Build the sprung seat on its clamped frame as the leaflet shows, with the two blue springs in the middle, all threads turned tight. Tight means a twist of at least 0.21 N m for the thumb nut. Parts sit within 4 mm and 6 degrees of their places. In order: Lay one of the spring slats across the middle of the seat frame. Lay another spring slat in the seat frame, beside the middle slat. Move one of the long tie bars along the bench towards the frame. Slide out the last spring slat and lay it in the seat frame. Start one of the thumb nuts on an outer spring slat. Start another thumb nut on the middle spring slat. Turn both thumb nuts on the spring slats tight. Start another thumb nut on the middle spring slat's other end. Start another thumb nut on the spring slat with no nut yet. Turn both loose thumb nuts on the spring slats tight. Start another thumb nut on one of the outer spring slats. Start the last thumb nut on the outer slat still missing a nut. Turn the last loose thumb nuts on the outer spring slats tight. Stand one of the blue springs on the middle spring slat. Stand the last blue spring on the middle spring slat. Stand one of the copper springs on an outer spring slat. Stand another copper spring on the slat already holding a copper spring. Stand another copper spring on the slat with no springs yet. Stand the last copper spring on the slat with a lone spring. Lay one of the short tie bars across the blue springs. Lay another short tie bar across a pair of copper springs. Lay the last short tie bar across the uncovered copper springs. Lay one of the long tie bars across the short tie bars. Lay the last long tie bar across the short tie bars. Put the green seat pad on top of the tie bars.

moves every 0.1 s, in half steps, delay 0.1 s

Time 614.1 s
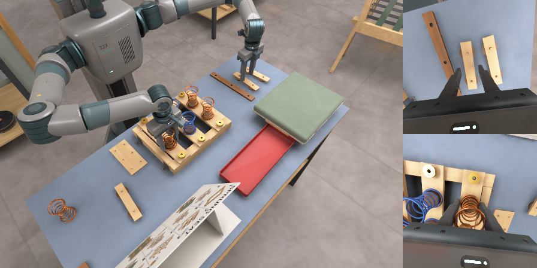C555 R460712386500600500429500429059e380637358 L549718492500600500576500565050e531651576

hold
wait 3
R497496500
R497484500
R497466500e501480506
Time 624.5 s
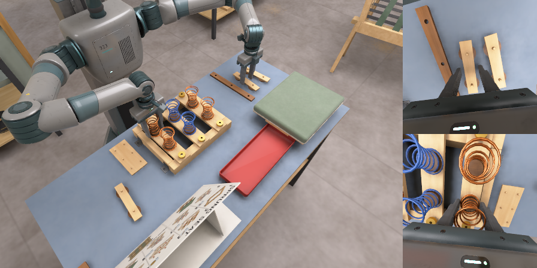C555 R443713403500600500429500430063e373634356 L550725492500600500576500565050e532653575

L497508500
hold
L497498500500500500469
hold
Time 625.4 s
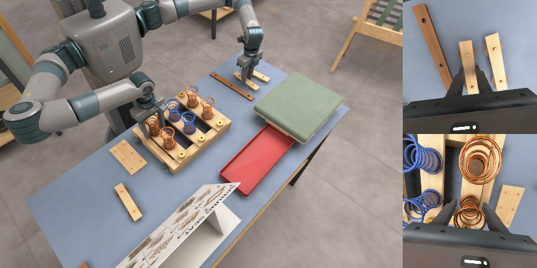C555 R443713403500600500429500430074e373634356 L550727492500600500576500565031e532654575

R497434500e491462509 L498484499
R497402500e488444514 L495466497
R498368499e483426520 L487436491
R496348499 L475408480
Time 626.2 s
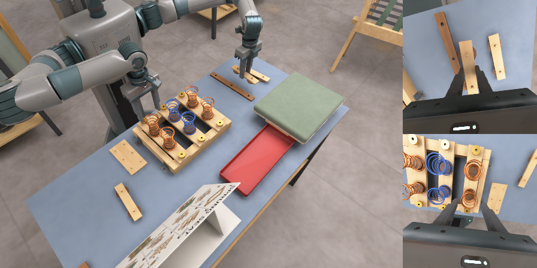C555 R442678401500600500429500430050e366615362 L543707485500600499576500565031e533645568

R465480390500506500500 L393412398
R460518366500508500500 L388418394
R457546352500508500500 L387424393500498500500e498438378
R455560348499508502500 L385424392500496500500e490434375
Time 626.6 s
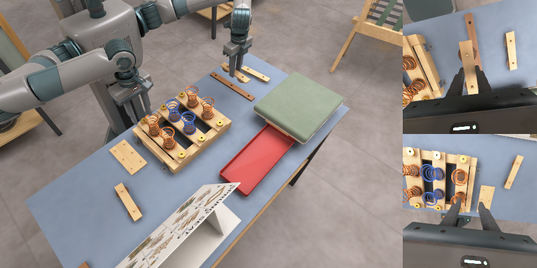C555 R438675384500600501427501432050e356621358 L527693469500600500575500566031e534635550

R456568351497508500500 L387426393e482432372
R456574354497508500500 L387426393500496500500e474434370
R456580357 L387428393e466436368
R459588361498506499500 L385428392499496502500e457438367
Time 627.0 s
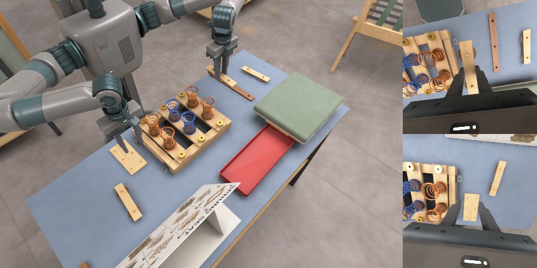C555 R431686361500600501424500435050e346630354 L509682452500600501573499568031e530624530

R461600368498506499500 L385430392e448442368
R465610380498506499500 L385434392497496500500e441446368
R471616402497506500500 L383446391e434452368
R479614426 L383464391498496499500e428462369
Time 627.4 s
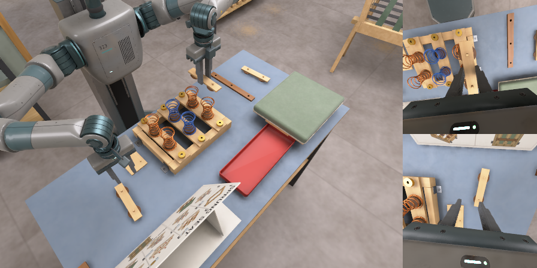C555 R425702340500600501422501438050e341640351 L491671434500600500572500569031e521614509

R488596455 L392496400e434482378
R493570475 L409530414e447504394
R497538490 L435568440e472528422
R501516498 L461590465e492542448
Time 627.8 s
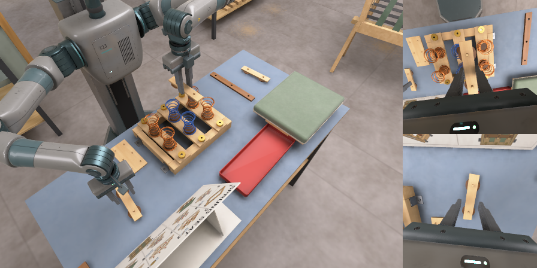C555 R423717331500600501421500439050e340646350 L475671418501600501571499570031e512613492

L482586485
L491568496
L497540500499500502500
hold
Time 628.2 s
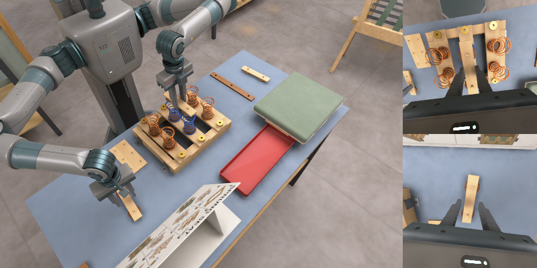C555 R423718331500600500421500439050e340647350 L471684414501600500571499571031e513618488

hold
hold
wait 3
R501496506
R503496507
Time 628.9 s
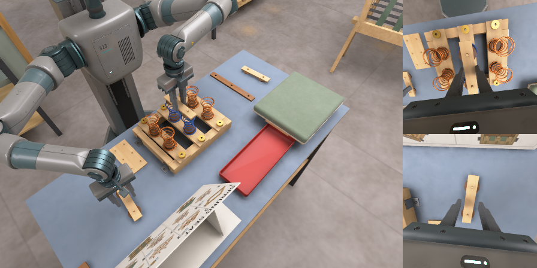C555 R423718331500600500421500439050e340647350 L471686414500600500571500571031e513619488

hold
hold
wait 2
R499506502 L499510504
R499518502 L499522504
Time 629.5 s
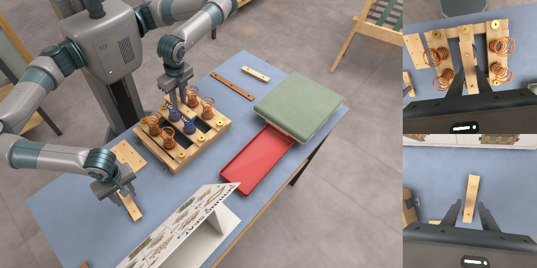C555 R423718332500600500421500439050e340647350 L471686414500600500571500571031e513619488

R497532500 L499532504
R499542502 L498532503
R499538502 L498522503
R498530503 L499512504500500500515
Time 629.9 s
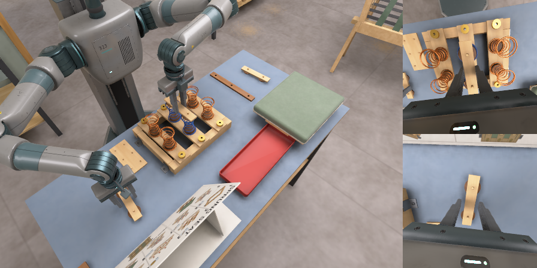C555 R423723331500600500421500439050e340649350 L471690414500600500571500571031e514622487

R499518502
hold
R500500503 L500498503
R500498503500500500469
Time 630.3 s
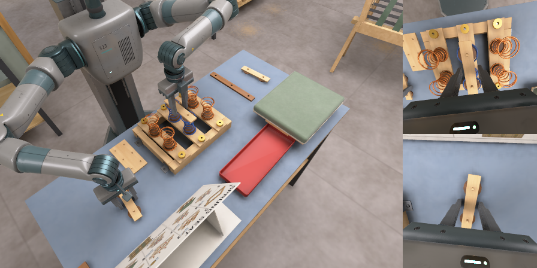C555 R423727331500600500421500439050e340651350 L471691414500600500571500571046e515622487

hold
hold
hold
L500496503
L500484503
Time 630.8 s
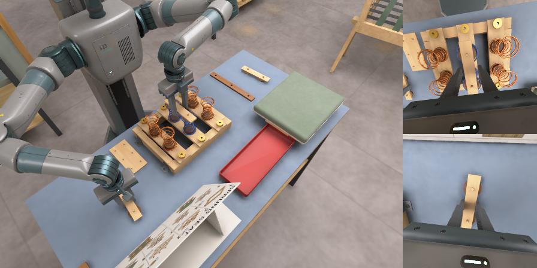C555 R423727331500600500421500439031e340651350 L471691414500600500571500571046e515622487

R500494503 L499464504e493480503
R500482503 L504430508498494499500e489462512
R499460504 L510404514498488499500e488450521
R501422508e505462503 L520406524500478500500e493452531
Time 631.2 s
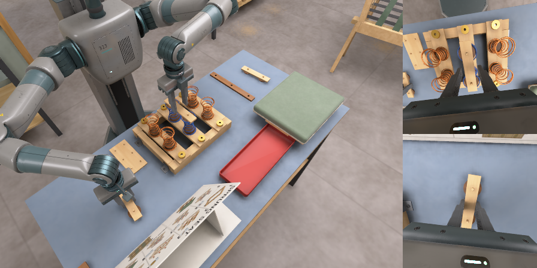C555 R423725331500600500421500439031e340650350 L472683415500600500569500572046e513617489

R506384516 L529426535500470500500
R515356538 L544458548500456500500
R525344559499498502500 L559482561500442500500
R537348587499496502500 L582500582500420500500e539492594
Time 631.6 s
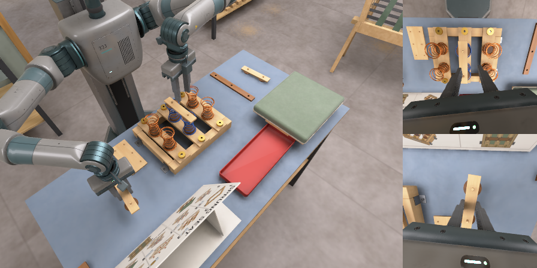C555 R425705335500600500421500439031e341640351 L477674421500600500552500585046e515612497

R547358607500494500500 L599510602500400500504e546494618
R553372623500492500500 L615518618500384500500e548498637
R556382635502492501500 L624522626500376500500e546506647
R561396643502492501500 L625528628500374500500e540514648
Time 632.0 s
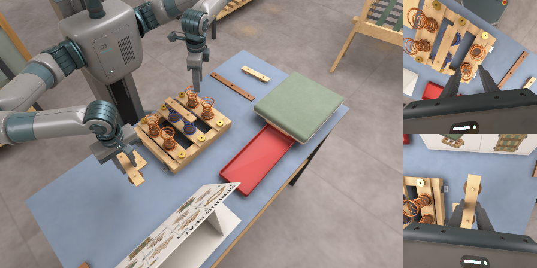C555 R433684353500600499423500436031e348629354 L494676437500600500496500600050e522611518

R562406649502492501500 L627530629500372500500e531520647
R565420651500492500500 L625534628500372500500e525528642
R565436651500490500500 L625534628500372500500e517532639
R561468643 L625536628500372500500e512536633
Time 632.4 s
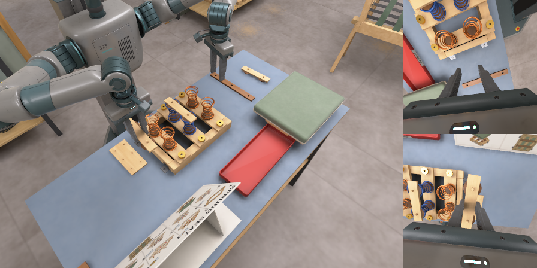C555 R443671376500600499426499432031e361618359 L515682457500600499432501574050e527615542

R554504628503492500500 L625538628502372501500e507542625
R539554598 L624544626502374501500e503546617
R526588564503496500500 L621548624502374501500e499548609
R511592532 L620554621501376498500
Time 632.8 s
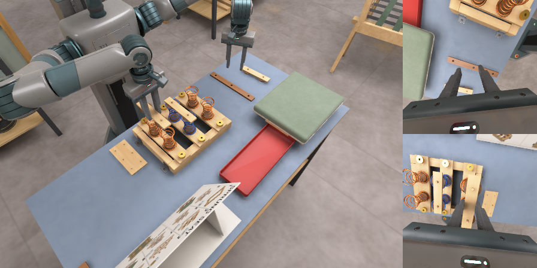C555 R451675394499600499429499430031e373617363 L535689478499600499401499513050e528622563

R502576514 L617562619501378498500
R497544505 L612574616501384498500e501578579
R496522502 L605588608501392498500
L589600592503410500500
